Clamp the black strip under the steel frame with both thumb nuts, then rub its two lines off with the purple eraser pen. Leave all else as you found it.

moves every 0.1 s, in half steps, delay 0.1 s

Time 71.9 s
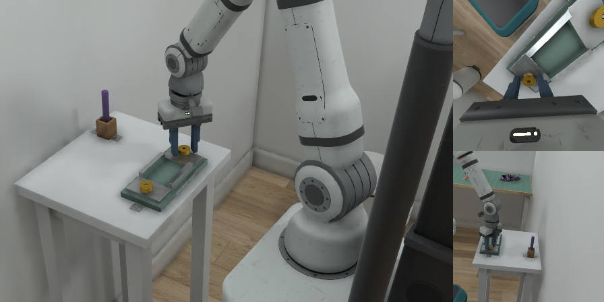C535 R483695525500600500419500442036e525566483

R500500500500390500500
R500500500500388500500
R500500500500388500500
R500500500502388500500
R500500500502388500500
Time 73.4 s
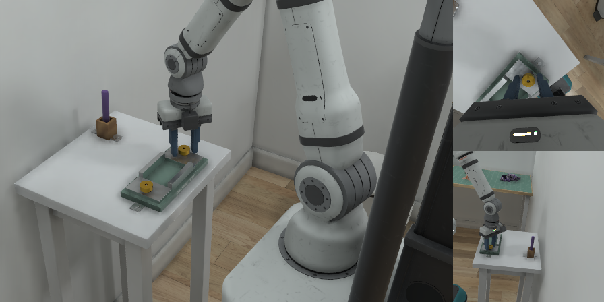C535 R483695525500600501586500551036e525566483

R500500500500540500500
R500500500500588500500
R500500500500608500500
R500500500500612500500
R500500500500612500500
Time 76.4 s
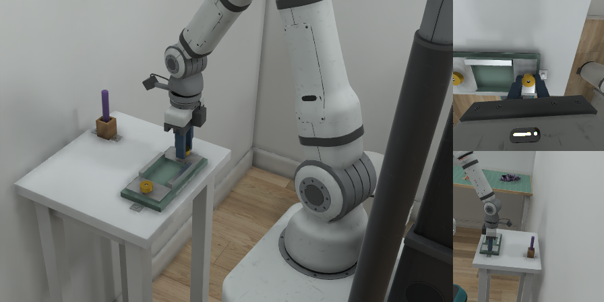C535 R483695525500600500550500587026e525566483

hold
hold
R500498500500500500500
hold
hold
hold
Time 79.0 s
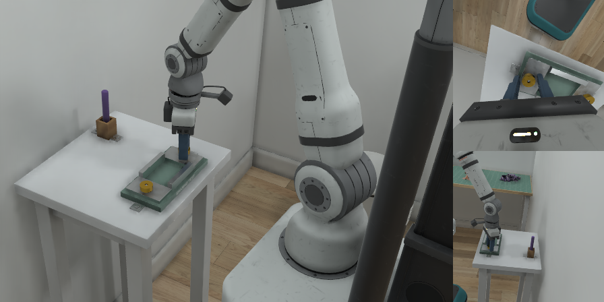C535 R483695525500600500520500402036e525566483

R502498498500388500500
R500500500500390500500
R500500500500390500500
R500500500500388500500
R500500500500388500500
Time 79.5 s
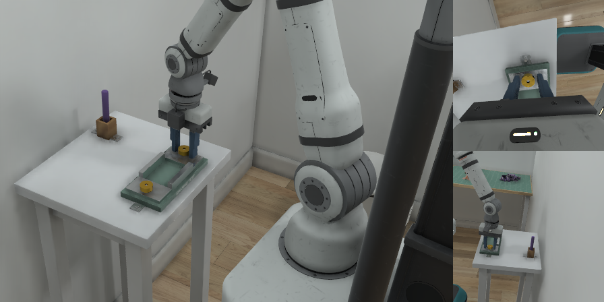C535 R483695525500600500595500468036e525566483

R500500500500390500500
R500500500500392500500
R500498500500400500464
R500500500500436500500
R500500500500480500500
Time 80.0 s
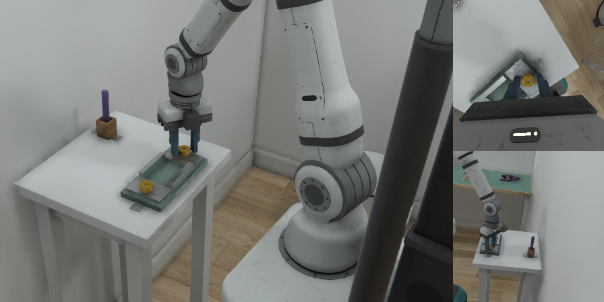C535 R483695525500600500585500553036e525566483

R500500500500540500500
R500500500500588500500
R500500500500608500500
R500500500500610500500
R500500500500610500500
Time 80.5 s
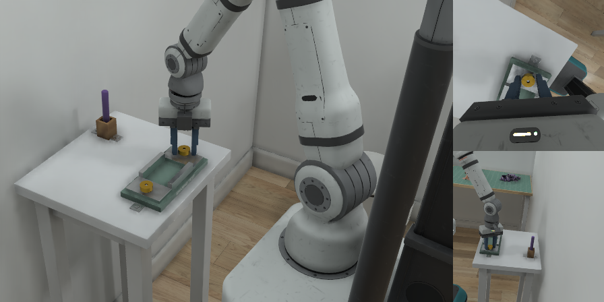C535 R483695525500600500599500484027e525566483

R502500500500612500500
R502500500500612500500
R500498500500612500500
R500498500500612500500
R500498500500610500500
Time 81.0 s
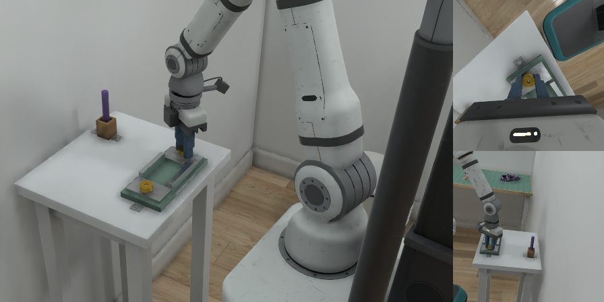C535 R483695525500600500535500406025e525566483

R500500500500610500500
R500500500500612500500
R500498500500612500500
R500498500500612500500
R500498500500612500500
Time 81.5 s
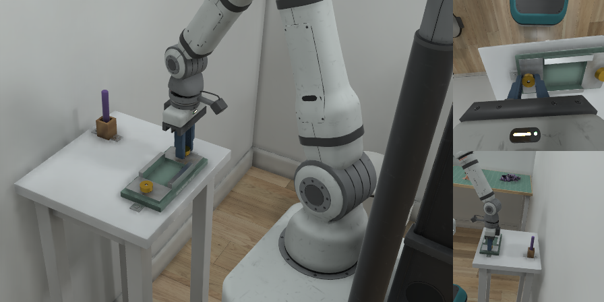C535 R483695525500600500437500423025e525566483

R500498502500612500500
R500500502500612500500
R502500502500612500500
R502498502500612500500
R502498502500612500500
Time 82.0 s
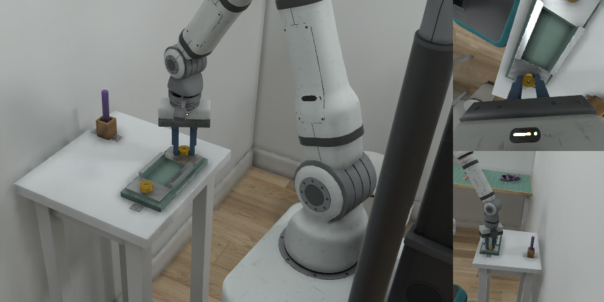C535 R483695525500600500401500516025e525566483

R502498502500610500500
R502498502500610500500
R502500502500612500500
R502500502500612500500
R502498500500612500500
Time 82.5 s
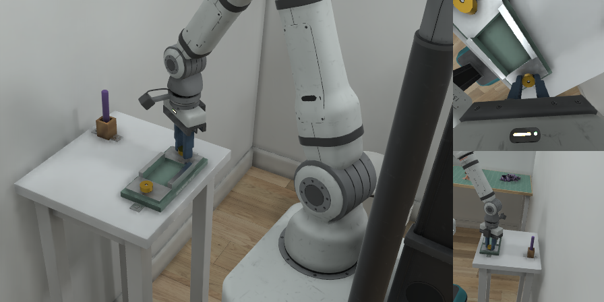C535 R482695525500600500464500593025e525566483

R504498500500612500500
R504498500500612500500
R504498500500604500511
R504498500500566500500
hold
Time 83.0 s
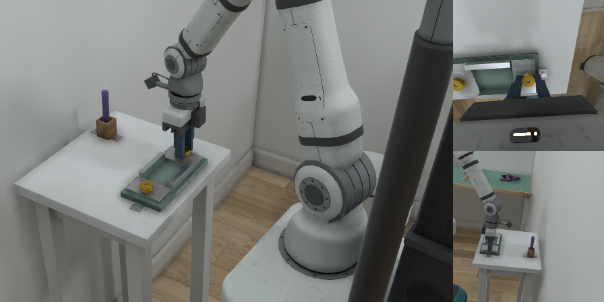C535 R483695525500600500552500586036e525566483

hold
hold
hold
R500500500500454500500
R500500500500408500500
R500500500500390500500
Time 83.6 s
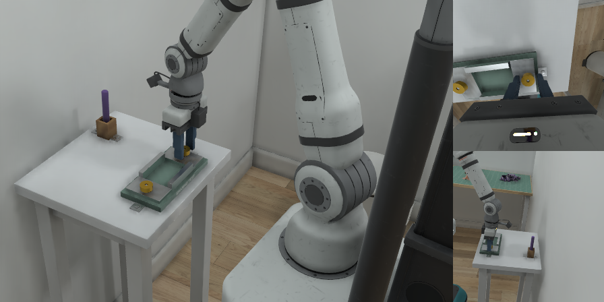C535 R483695525500600500532500595036e525566483

R500500500500388500500
R500500500500388500500
R500500500500388500500
R500500500500388500500
R500500500500390500500
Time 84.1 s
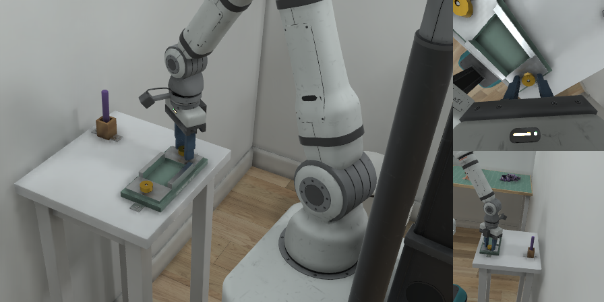C535 R483695525500600500434500575036e525566483

R500500500500390500500
R500498500500388500500
R500498500500388500500
R500500500500388500500
R500500500500388500500
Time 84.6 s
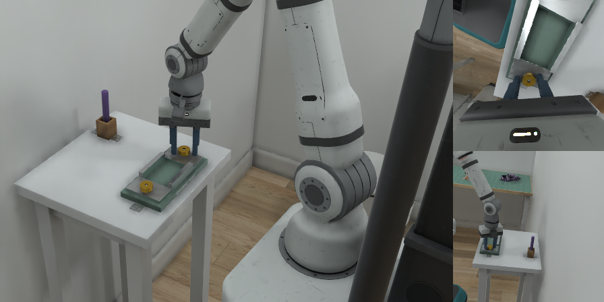C535 R483695525500600500402500480036e525566483

R500500500500390500500
R500500500500390500500
R500500500500388498500
R500500500500388498500
R500500500500388500500
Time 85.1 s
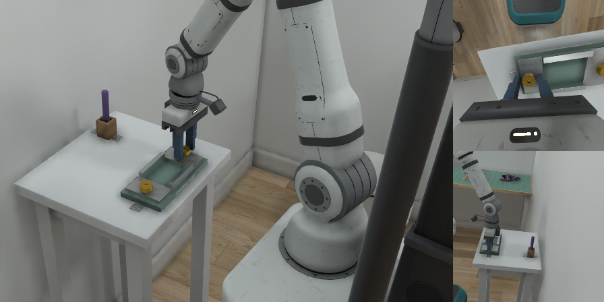C535 R483695525500600500468500405036e525566483

R502498500500388500500
R502498500500390500500
R500500500500390500500
R500500500500388500500
R500500500500388500500
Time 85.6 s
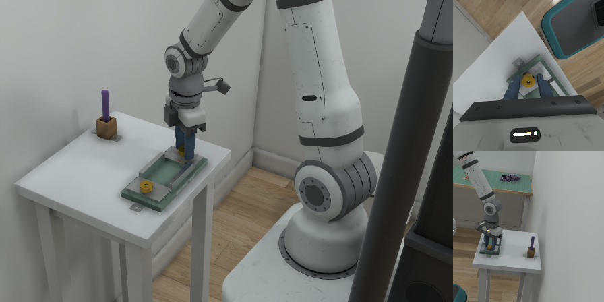C535 R483695525500600500566500425036e525566483

R500500500500388500500
R500500500500388500500
R500500500500390500500
R500498500500392500500
R500500500500400500464
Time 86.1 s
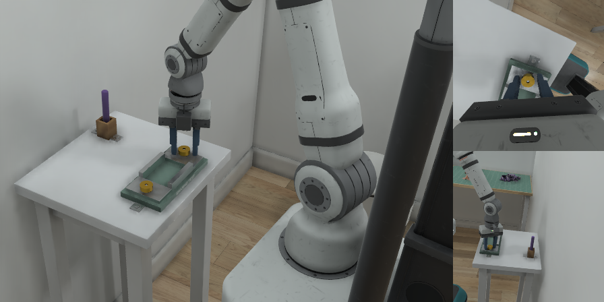C535 R483695525501600500598499519036e525566483

R500500500500436502500
R500500498500482500500
R500498500500540500500
R502498500500586500500
R502500502500608500500
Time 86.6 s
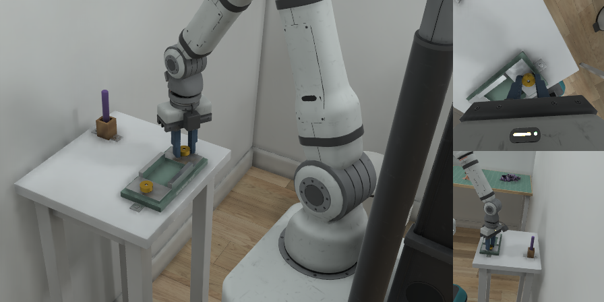C535 R483695525500600500594500535025e525566483

R502500502500614500500
R502500502500614500500
R502500502500614500500
R502500502500614500500
R502500502500612500500
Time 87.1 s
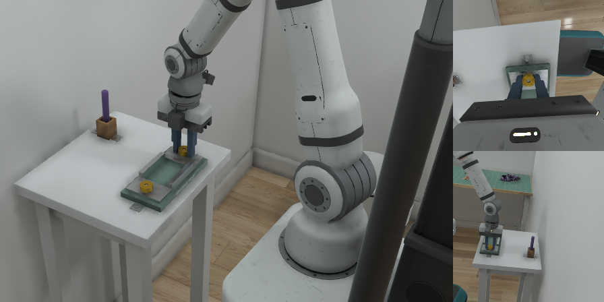C535 R483695525500600500578500437025e525566483

R504500502500612500500
R504500502500614500500
R504500500500614500500
R504500500500614500500
R504500500500614500500
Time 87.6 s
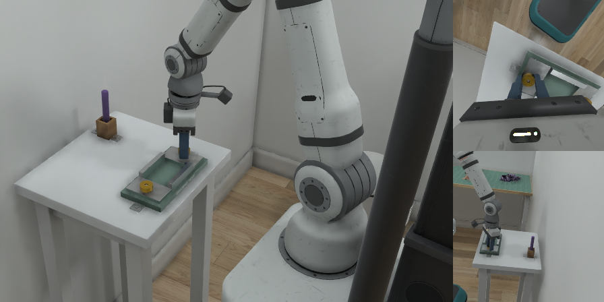C535 R482695525500600500485500401025e525566483

R504500500500614500500
R504500500500614500500
R504500500500612500500
R502500500500612500500
R502500500500614500500
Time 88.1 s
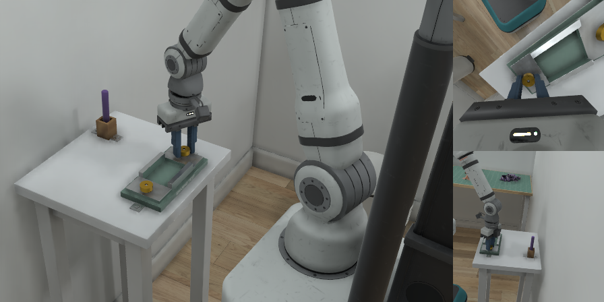C535 R483695525500600500407500464025e525566483

R502500500500614500500
R502500500500614500500
R502500500500612500500
R502500500500612500500
R502500500500612500500
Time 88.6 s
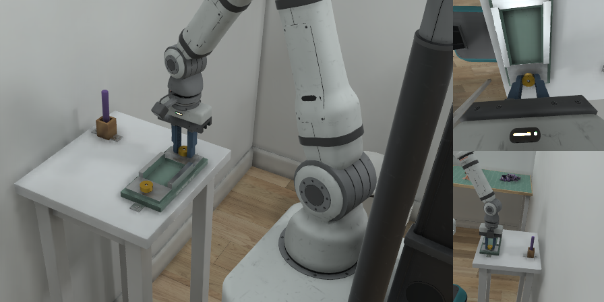C535 R483695525500600500422500563025e525566483

R502500500500612500500
R502500500500614500500
R502500500500616500500
R500500500500616500500
R500500500500608500508
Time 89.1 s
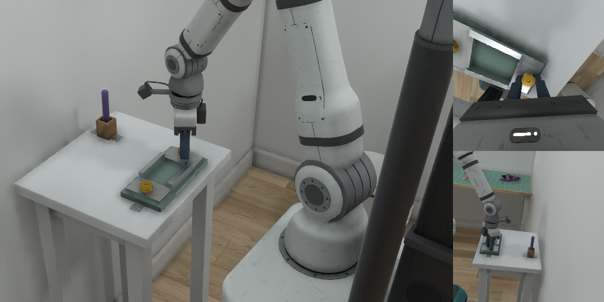C535 R483695525500600500515500599028e525566483

R500500502500568500500
R500500502502526500500
hold
R500498498500500500500
hold
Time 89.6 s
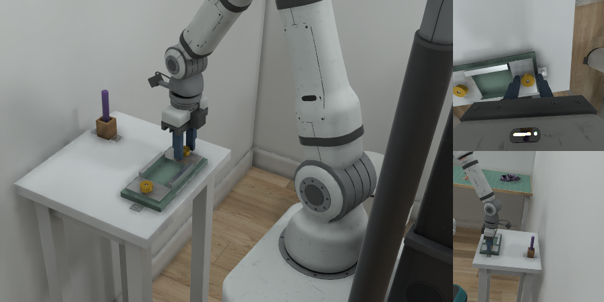C535 R483695525500600500553500585036e525566483

hold
hold
R500488500
R498472502500496500500
R492458506500478500500
R482454510500456500500
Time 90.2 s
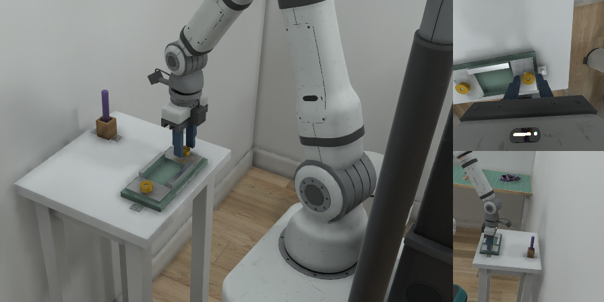C535 R482691525500600500550500586036e528564481

R468462515500428500500
R457472521500404500500
R453476523500392500500
R453476523500390500500
R453476523500392500500
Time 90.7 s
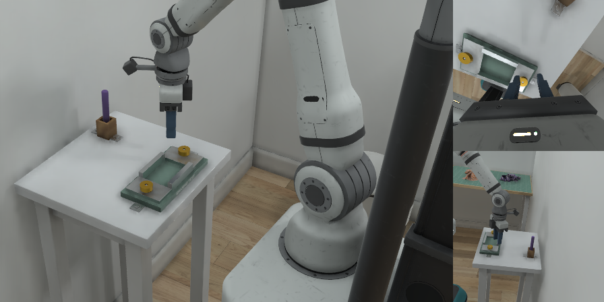C535 R473682530500600500473500596036e525565482

R453476525500392500503
R453476525500390500500
R453476523500390500500
R453476523500390500500
R453476523500390500500
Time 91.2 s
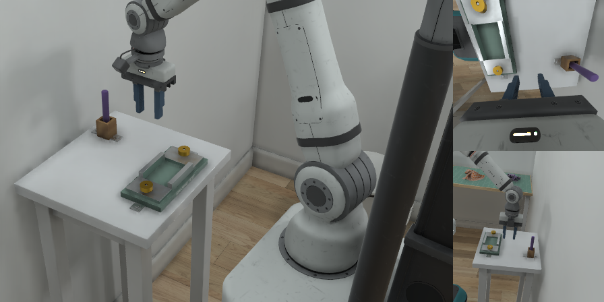C535 R460675537500600500404500527039e518569486

R453476523500390500500
R453476523500392500500
R453478523500392500500
R453478525500396500500
R447482527500420500500
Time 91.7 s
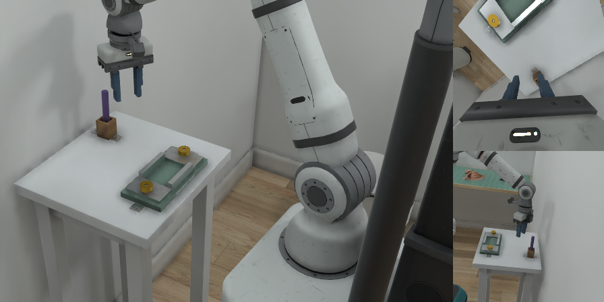C535 R447669543501600500427501432039e511573490

R445488529500448500500
R453496525500474500500
R468498517500490502500
R484498508
hold
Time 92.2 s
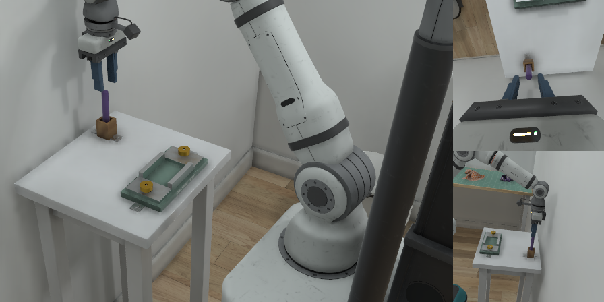C535 R435667549500600500455500411039e504579495

hold
hold
hold
R502510500
R502522500
R500532500
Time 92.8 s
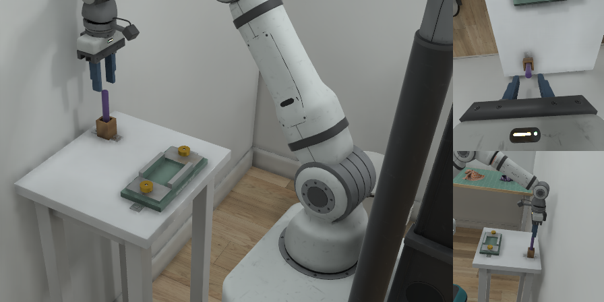C535 R435669549500600500454500411039e504580495

R500538500
R500538500
R500536500
R500534500
R500536498
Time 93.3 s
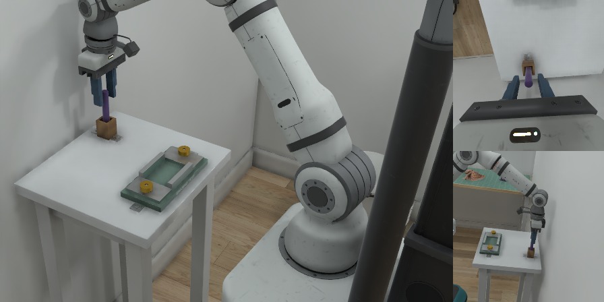C535 R435679549500600500454500411039e501582497

R500532500
R500522500
R502510500
hold
hold
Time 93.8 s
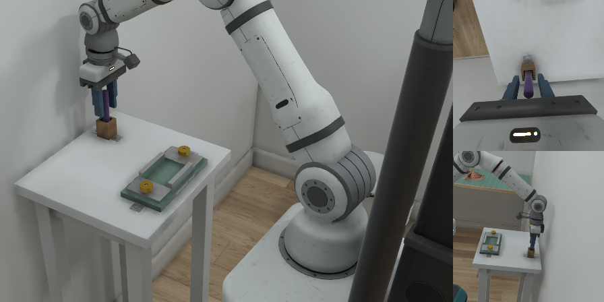C535 R435684549500600500454500411039e500584498

R500500500500500500461
hold
hold
hold
hold
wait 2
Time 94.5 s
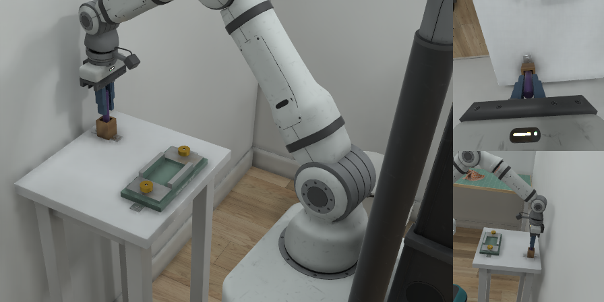C535 R435684549500600500454500411015e500584498

hold
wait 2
R500488500
R500472500
R500450500
R502436500
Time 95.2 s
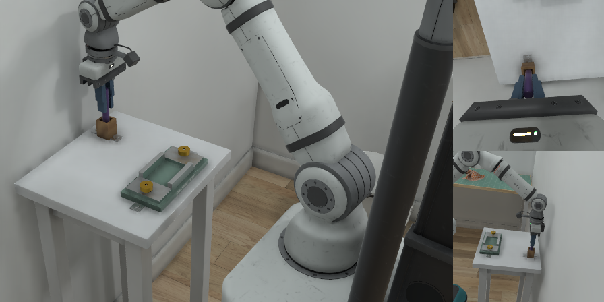C535 R435680549500600500454500411015e501582497

R504432494
R512440486
R531462465
R553484443
R566496428
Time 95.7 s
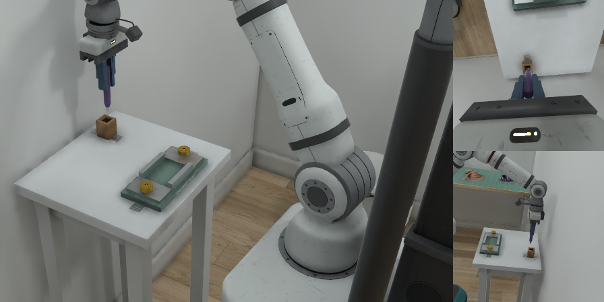C535 R440666544500600500454500411015e510574489

R572502422500500498500
R572506422
R572504422
R572504422
R572506424
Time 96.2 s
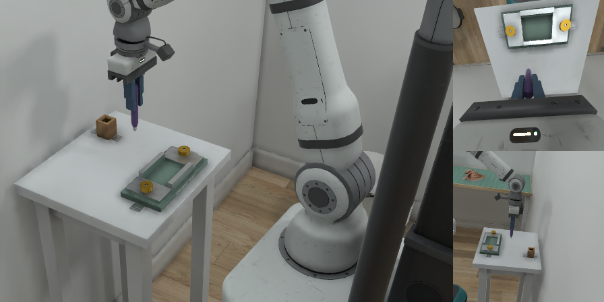C535 R459667523500600501454501411015e527563474

R562512433
R549520447
R535534467
R522544483
R512542492
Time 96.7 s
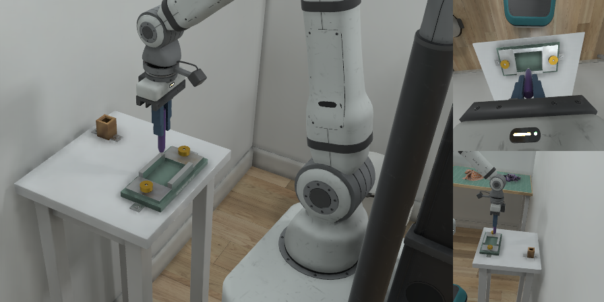C535 R473674509500600501454501411015e535560468

R506530494
R504514498
hold
hold
hold
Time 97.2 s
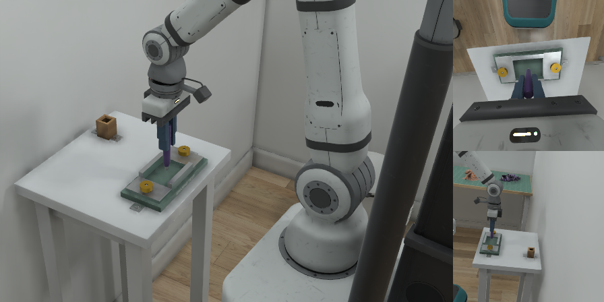C535 R475679508501600500454501411015e533561469

hold
R500502490
R501504476
R499506464
R499506458
R501508464
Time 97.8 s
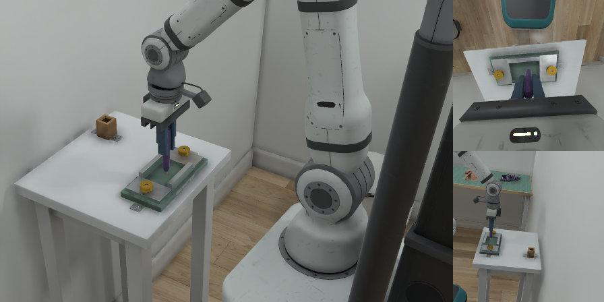C535 R474680502501600501454501411015e534560467

R501508474
R500510486
R500508494
hold
R500502500
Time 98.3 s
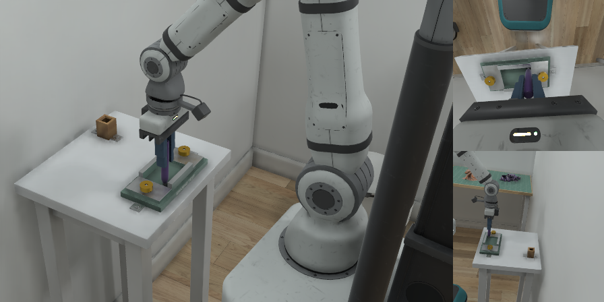C535 R474682497500600501454501411015e534560466

hold
hold
R513504524
R527504551
R542504579
R546504589
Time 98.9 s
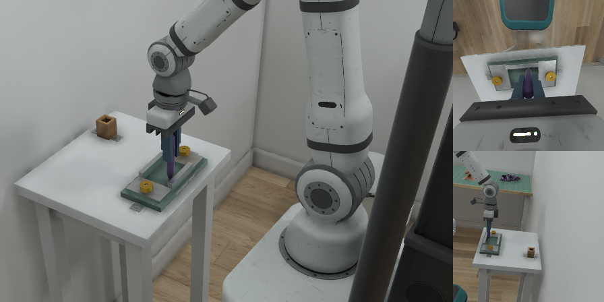C535 R479682507500600499454499411015e535560469

R527504551
R496504496
R465504439
R448504407500500500500
R460504423498500502500
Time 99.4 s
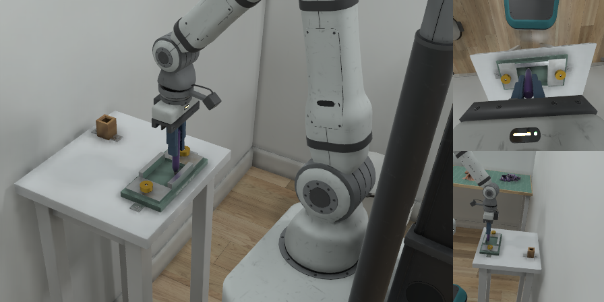C535 R476682502501600502454502411015e534560467

R481504468
R513504532
R538504581
R544504591
R532504569
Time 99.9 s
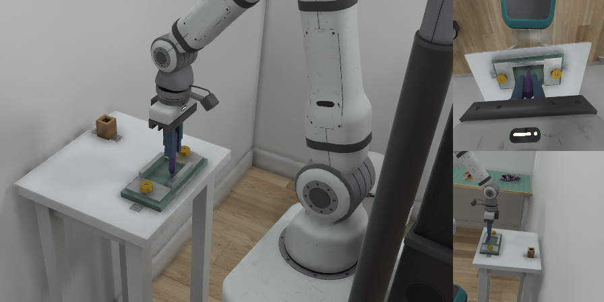C535 R480682511499600499454499411015e534561470

R502504508
R471504451
R452504415
R450504413
R477504459
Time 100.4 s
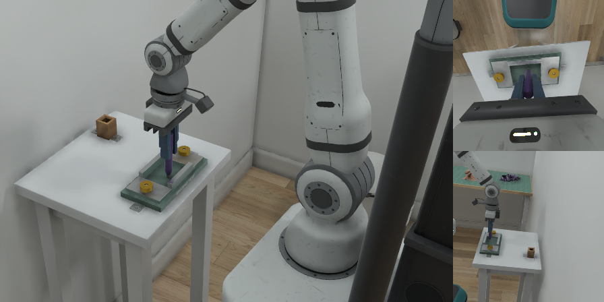C535 R473682500500600502454502411015e533561467

R506504516
R534504571
R548504597
R534504573
R509504524
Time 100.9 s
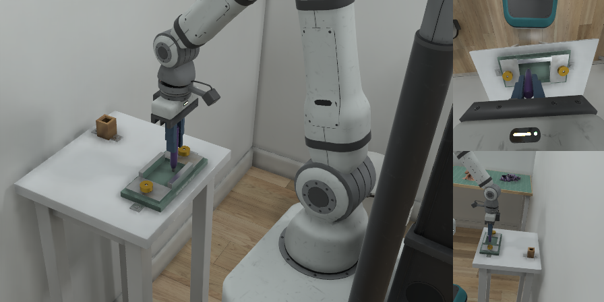C535 R480682514499600499454499411015e533561472

R477504463
R454504419
R452504413
R467504441
R500504504
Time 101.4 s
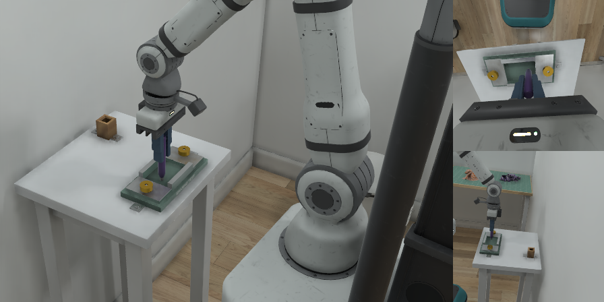C535 R471682500500600502454502411015e531561467

R529504561
R544504591
R542504587
R515504536
R485504478
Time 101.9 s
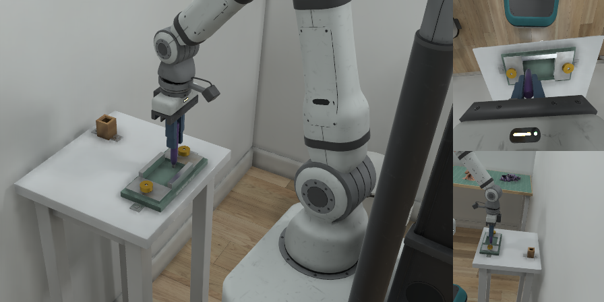C535 R478682515499600499454499411015e532562473

R458504427
R446504405
R463504437
R490504488
R523504549
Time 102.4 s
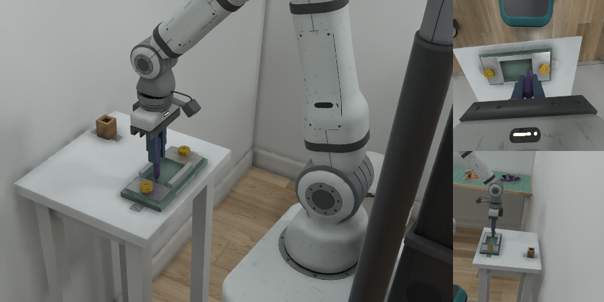C535 R470682501500600501454501411015e530561468

R544504591
R542504587
R525504553
R490504490
R461504437
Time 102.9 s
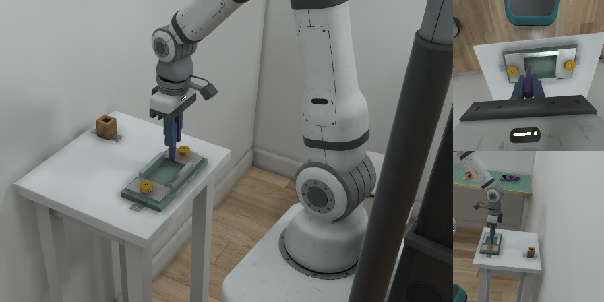C535 R476682515500600500454500411015e531562473

R450504411
R456504421
R485504478
R515504536
R540504583
